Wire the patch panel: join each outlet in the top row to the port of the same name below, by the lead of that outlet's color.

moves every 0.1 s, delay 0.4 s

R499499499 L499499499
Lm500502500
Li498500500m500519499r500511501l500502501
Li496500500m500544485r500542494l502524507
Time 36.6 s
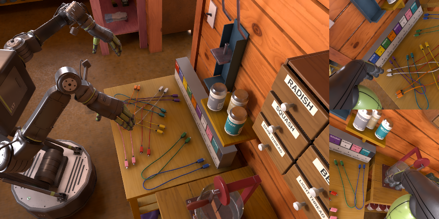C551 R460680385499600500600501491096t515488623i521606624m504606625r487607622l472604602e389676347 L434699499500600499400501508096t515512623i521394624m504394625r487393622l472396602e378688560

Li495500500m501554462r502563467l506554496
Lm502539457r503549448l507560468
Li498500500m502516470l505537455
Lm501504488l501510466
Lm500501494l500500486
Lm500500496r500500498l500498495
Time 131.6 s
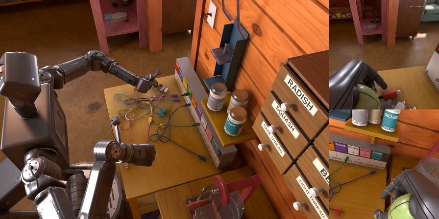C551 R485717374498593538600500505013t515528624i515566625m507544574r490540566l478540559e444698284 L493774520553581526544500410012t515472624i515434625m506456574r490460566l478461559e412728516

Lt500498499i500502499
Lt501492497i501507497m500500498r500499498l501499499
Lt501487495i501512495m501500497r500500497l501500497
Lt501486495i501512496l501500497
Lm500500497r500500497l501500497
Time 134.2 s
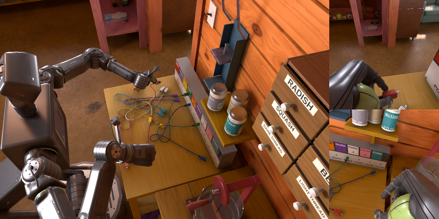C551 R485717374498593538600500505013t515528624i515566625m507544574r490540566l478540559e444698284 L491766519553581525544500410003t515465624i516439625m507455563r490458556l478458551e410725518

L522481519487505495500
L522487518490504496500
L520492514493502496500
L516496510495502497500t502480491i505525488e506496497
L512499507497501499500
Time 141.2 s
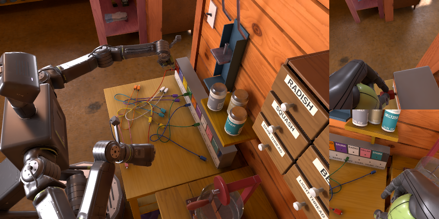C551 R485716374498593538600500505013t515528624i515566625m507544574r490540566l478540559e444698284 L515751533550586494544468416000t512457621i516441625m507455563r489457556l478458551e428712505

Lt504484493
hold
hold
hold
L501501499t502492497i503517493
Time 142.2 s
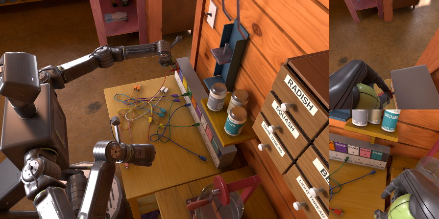C551 R485717374498593538600500505013t515528624i515566625m507544574r490540566l478540559e444698284 L516751533551586493544468416000t515457622i516441625m507455563r489457556l478458551e428712504

hold
hold
Lt500508503i500503501m499502511r501503510l501503509
Lt500507502i500499500
L499498500t500499500i500505498m500501507r500501506l501501506
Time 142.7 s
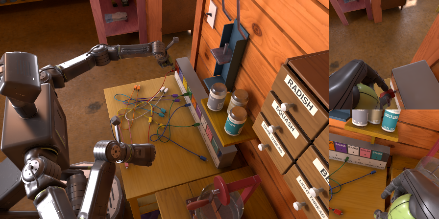C551 R485717374498593538600500505013t515528624i515566625m507544574r490540566l478540559e444698284 L515753533553584488532467411000t515460622i516439625m507455563r489457556l478458551e422715511

L501497501500501499500m500499500r500499500l500499500
L504496501500503499500t501493499i501507499m500500498r500499498
L505496501500503499500t501494499i501506499m500500498r500500498l500500498
L505496499t500494499i501507498m500500498r500500498
L505497498t500495498i501509497m500500498
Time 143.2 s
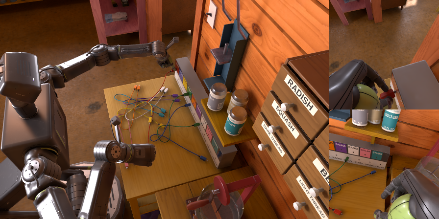C551 R485717374498593538600500505013t515528624i515566625m507544574r490540566l478540559e444698284 L515752533553584488532467411000t515464623i516441624m506457573r490460565l479461559e422714511

L505497497t501494498i502511496r500500498l500500499
L504497497t501494498i502512496m500500498
Lt501493498i502513495r500499499l500500499
Lt501493497i502515494r500499499
Lt502492497i503516494m500500499l501499499
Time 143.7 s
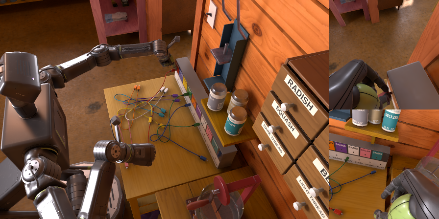C551 R485717374498593538600500505013t515528624i515566625m507544574r490540566l478540559e444698284 L517751533553584487530467410000t515458622i516440625m506456570r490459562l479460556e423714509

L502498498
L500498499t501497499i502512496m500500501r500500501l501500500
L498499500t500506501i500504498m500501503r500500502l500500502
Lt500511502i500498500m500500505r499499503l500500503
Lt500512502i500497500m500500505r499500502
L497499498t500508502i500497501m500500502r500500502l500500502
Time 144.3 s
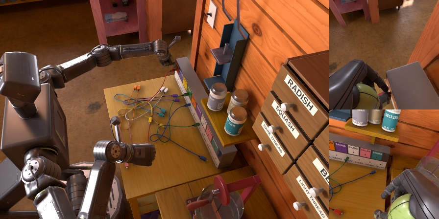C551 R485717374498593538600500505013t515528624i515566625m507544574r490540566l478540559e444698284 L518751533553584487530467410000t515457622i516440625m506456568r490458560l479459555e424713509

L493500498t500503501i500498501m500500501e493500506
L486503495i499498500r500501501l500501501e487501512
L481504492i499499500r500501501
L482504493
L487501494i500501500r500501501l501500501
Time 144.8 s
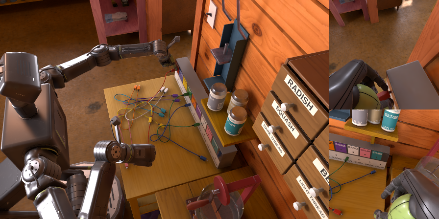C551 R485717374498593538600500505013t515528624i515566625m507544574r490540566l478540559e444698284 L517751532554583487529467410008t515470624i516437626m506457574r490458564l479460558e423714510

L493500496
hold
hold
L500501501
L500502502
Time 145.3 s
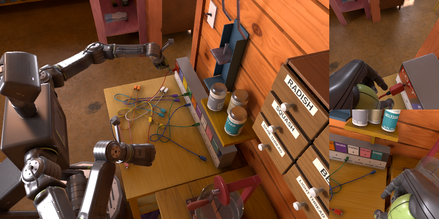C551 R485717374498593538600500505013t515528624i515566625m507544574r490540566l478540559e444698284 L509753529554583487529467410009t515470625i515436626m507456574r490460566l479461559e416716516

hold
hold
L499499500
hold
Lt500494500i501506500
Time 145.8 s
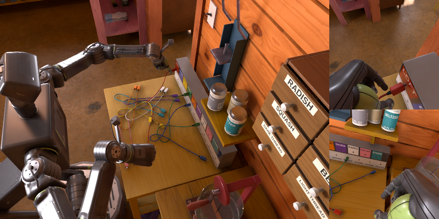C551 R485717374498593538600500505013t515528624i515566625m507544574r490540566l478540559e444698284 L510754530554583487529467410008t515470625i515437626m507456574r490460566l479461560e415716516

L500499500
L501499501t500498499i500502499
L501497502t501490497i502510497m500500499r500500499l500500499
L500495502t501481493i503519493m500500497r500500497l500500497
L501494502t503472488i505528487
L504495502m500500497r500500497l501500497
L507495501i505525486m500500497r500500497
L509496500t502486493i504521490m500500497l501500498
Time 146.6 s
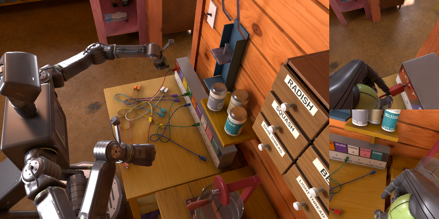C551 R485717374498593538600500505013t515528624i515566625m507544574r490540566l478540559e444698284 L510754530553584487529467410000t516463624i516443625m507456574r490460566l479461560e416716516

L509497499t502492497i503515494m500500497r500500497l500500498
Lt502497499i502511496m500500497l500500498
Lt502500501i501509497m500500497r500499497l500500498
Lt502502501i501506498m500500497l500499498
Lt502504502i501504499m500499498
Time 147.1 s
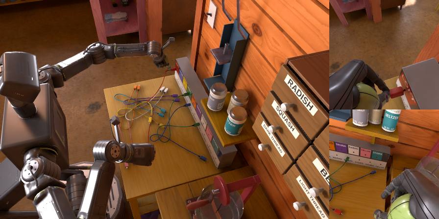C551 R485716374498593538600500505013t515528624i515566625m507544574r490540566l478540559e444698284 L510752532553584487530467411000t514453621i516445625m507456569r490460561l479460555e417715515

L509500497t502504502i501503499m500500501r499498501l500499500
L510500497t502505502m500500503r500499502l500500502
L511500497i500503499m500501504r500500503l500501503
L512500497i500502499m500500503r500501503
Lt502503501m500500503r500501503l501501502
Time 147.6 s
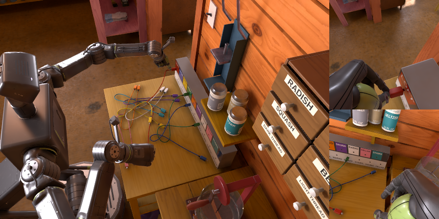C551 R485716374498593538600500505013t515528624i515566625m507544574r490540566l478540559e444698284 L510752532553584487530467410000t513455622i516444625m507456564r490459557l479460552e418715515

Ll501500502
Lm500500502r500500502
Lt500498499i501506499r500500501
L507500499t500497499m499500500r500500499
L503500500t500501500i501503499m499500500r499500500
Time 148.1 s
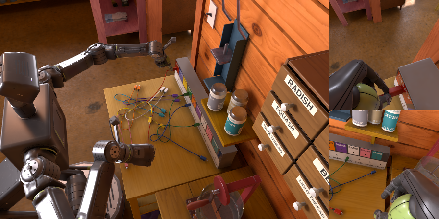C551 R485716374498593538600500505013t515528624i515566625m507544574r490540566l478540559e444698284 L512752531553584487531467411000t515460624i516442625m507456569r490459561l478461556e419715513

L500499500t500508501i500496500m500500502r500500502l500500502
L499498500t500512501i499492500
L499497500i499491500m500500502r500500502
L499497501i499491500m500500502r500500502l500501501
Li499493500
Li500497500
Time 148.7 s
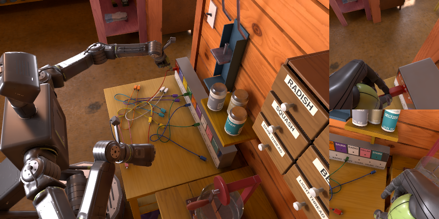C551 R485717374498593538600500505013t515528624i515566625m507544574r490540566l478540559e444698284 L511752531553584487530467410000t515462624i516442625m506456571r490460563l479460557e418715514

Li500501500
hold
Li500502500
L497497500
L495494500
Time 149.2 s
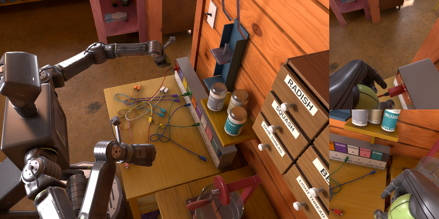C551 R485717374498593538600500505013t515528624i515566625m507544574r490540566l478540559e444698284 L512751532553583487529467410013t515472625i515432625m506456574r490460566l478461560e417715515

L492489501
L489484501
L484480501501501500500
L480478500501503500500
L478483499503507500500e477492515
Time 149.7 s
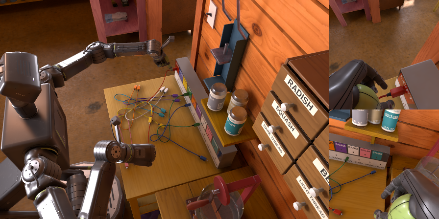C551 R485717374498593538600500505013t515528624i515566625m507544574r490540566l478540559e444698284 L510750532554583487529467410012t515472625i515434625m506456574r490460566l478461560e416714516

L479494496505512499500e473497516
L480502493505515499500
L481504491506516499500
L481502491506516498500
L481501491506517497500
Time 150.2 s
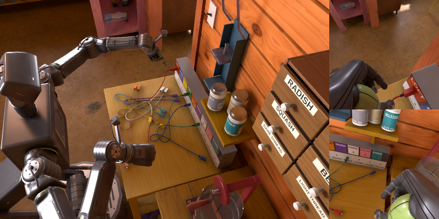C551 R485717374498593538600500505013t515528624i515566625m507544574r490540566l478540559e444698284 L501741532553584486522470407012t515472625i515434625m506456574r490460566l478461560e408711522

L481501492505517497500
L482503492505516497500
L484505493505516497500
L486507494505516496500
L487510494504516496500
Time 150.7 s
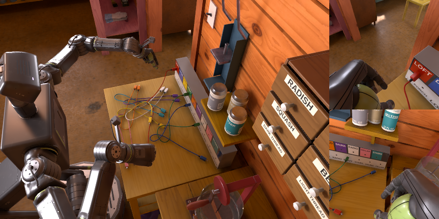C551 R485717374498593538600500505013t515528624i515566625m507544574r490540566l478540559e444698284 L491743527551584480491482402012t515472625i515434625m506456574r490460566l478461560e392713529

L488512494504516496500
L489512495504515495500
L491511497503513495500
L493509498502510497500
L496507498501507498500
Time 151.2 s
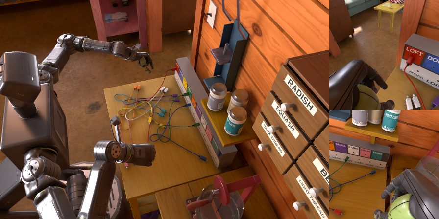C551 R485717374498593538600500505013t515528624i515566625m507544574r490540566l478540559e444698284 L483747523549583473461492408012t515472625i515434625m506456574r490460566l478461560e377714532

L497505498501505498500
hold
hold
hold
hold
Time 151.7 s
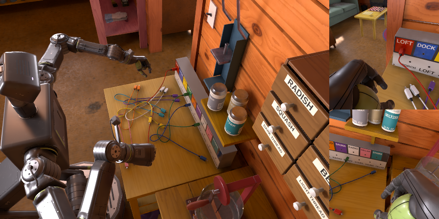C551 R485717374498593538600500505013t515528624i515566625m507544574r490540566l478540559e444698284 L479753521548581467444500417012t515472625i515434625m506456574r490460566l478461560e367714533

hold
L501499500
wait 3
B500496500
B500485500
B500471501
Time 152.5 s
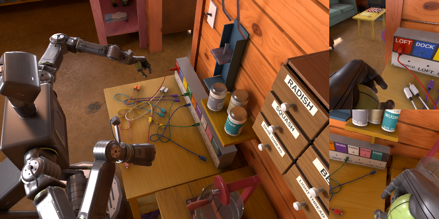C551 R485717374498593538600500505013t515528624i515566625m507544574r490540566l478540559e444698284 L479753521548581467443500418012t515472625i515434625m506456574r490460566l478461560e367714533

B499458501
B499448500
B499443500
B499444501
B499451501
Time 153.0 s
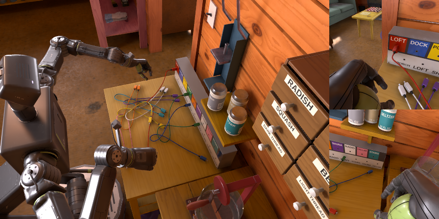C551 R487716367498593537600500505013t515528624i515566625m507544574r490540566l478540559e446698278 L481753514549581466443500418012t515472625i515434625m506456574r490460566l478461560e368714527

B499462501
B500476500
B500490500
hold
hold
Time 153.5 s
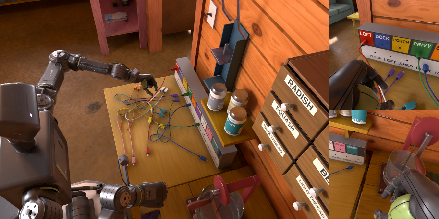C551 R496717337498592538600500505013t515528624i515566625m507544574r490540566l478540559e454698250 L489753485548581467443501418012t515472625i515434625m506456574r490460566l478461560e376714499

hold
L501497496
hold
hold
hold
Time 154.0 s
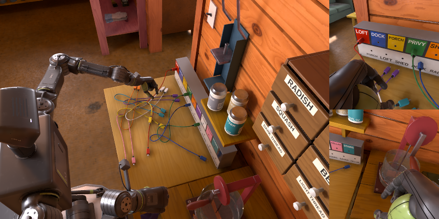C551 R496716335498593537600500506013t515528624i515566625m507544574r490540566l478540559e456698245 L490753483549581467443500418012t515472625i515434625m506456574r490460566l478461560e377714493

hold
L500504500
L500509499
L500514498
L500517499
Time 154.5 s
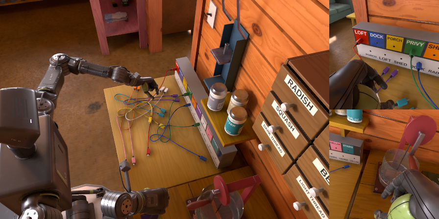C551 R497717334498593538600500505013t515528624i515566625m507544574r490540566l478540559e456698244 L490753482549581467443500418012t515472625i515434625m506456574r490460566l478461560e378714493

L500516499
L500510499
L500505499
hold
hold
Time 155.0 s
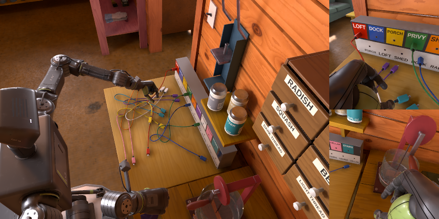C551 R497717334498593538600500505013t515528624i515566625m507544574r490540566l478540559e456698244 L490760481548581467443500418012t515472625i515434625m506456574r490460566l478461560e378716493

hold
L504503498
L509507495
L512511492
L513514492500499500500
L512516492
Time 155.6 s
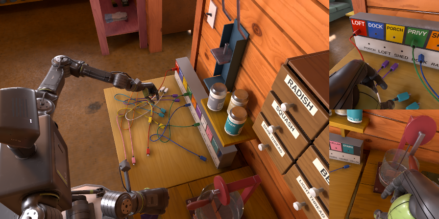C551 R497717335498593538600500505013t515528624i515566625m507544574r490540566l478540559e456698244 L491762481548581467443500418012t515472625i515434625m506456574r490460566l478461560e378717492

L511516493
L508514495
L504511496
L502507497
L501504498r500501499
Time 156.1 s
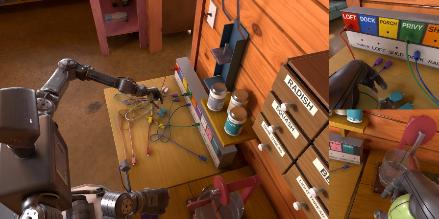C551 R497717335498593538600500505013t515528624i515566625m507544574r490540566l478540559e456698244 L497769478549581467444500417012t515472625i515434625m506456574r490460566l478461560e386722491

L500502499
hold
hold
hold
Lt500495500i500504500
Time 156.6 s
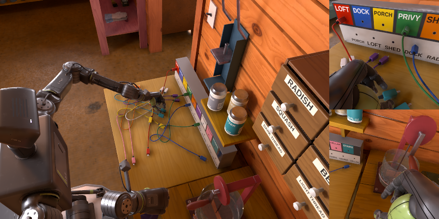C551 R497717335498593538600500505013t515528624i515566625m507544574r490540566l478540559e456698244 L500775476549581467444500417012t515472625i515434625m506456574r490460566l478461560e389725490

hold
Lt500495500i500504500
Lt500495500i501504500
Lt500495500i501504500
Lt500498500i500501500
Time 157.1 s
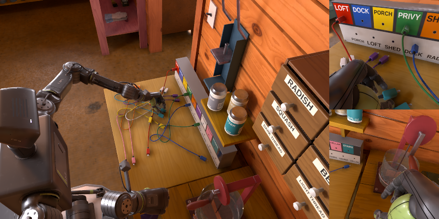C551 R497717335498593538600500505013t515528624i515566625m507544574r490540566l478540559e456698244 L500775476549581467444500417011t515471625i515435625m506456574r490460566l478461559e389725490

Lt501492498i501508498m500500499r500500499l500499499
Lt501486496i502513496m500500497r500500497l501499497
Lt501484494i502516494
Li502515495m500500497r500500497l501499497
Lm500500497r500500497
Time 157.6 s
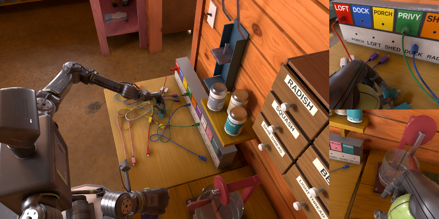C551 R497717335498593538600500505013t515528624i515566625m507544574r490540566l478540559e456698244 L500775476549581467444500417004t515466625i516438626m506456574r490460566l478461559e389725490

Lm500500497l500500498
Lm500500497r500500497l500500498
hold
Lm500500497r500499497l500499498
hold
